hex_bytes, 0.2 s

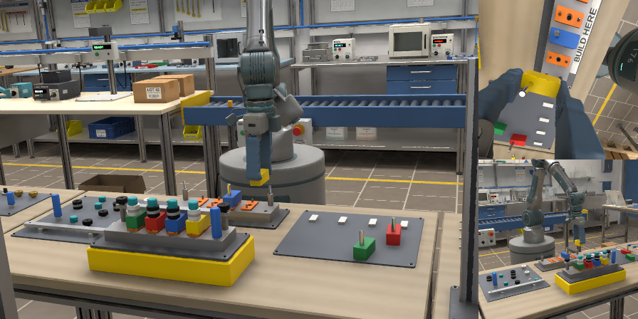R 37 377 1338, 0 100 -1, 39 0 92, 59. Base. Camera 496, -2 25 97, 100 6 0

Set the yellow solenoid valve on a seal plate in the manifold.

9508998F48007F57866E3800800800
